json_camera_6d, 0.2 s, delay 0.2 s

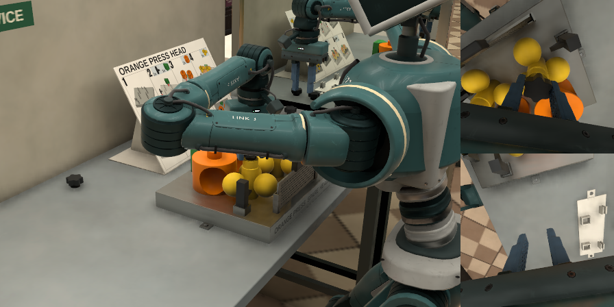R 191 -175 1488, 0 92 40, -85 -21 48, 31. L 45 -1 1245, -2 91 41, -96 10 -27, 38. Base. Camera 644, 1 -92 -40
{"right": {"position": [0.191, -0.175, 1.488], "rotation": [-0.525, 0.338, -0.781, -0.851, -0.213, 0.480], "gripper": 0.031}, "left": {"position": [0.045, -0.001, 1.245], "rotation": [0.290, 0.400, -0.869, -0.957, 0.105, -0.272], "gripper": 0.038}, "base": [0.000, 0.000, 0.000]}

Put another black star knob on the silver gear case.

{"right": {"position": [0.191, -0.175, 1.490], "rotation": [-0.525, 0.338, -0.781, -0.851, -0.213, 0.480], "gripper": 0.031}, "left": {"position": [0.046, -0.003, 1.244], "rotation": [0.284, 0.400, -0.871, -0.959, 0.103, -0.265], "gripper": 0.055}, "base": [0.000, 0.000, 0.000]}
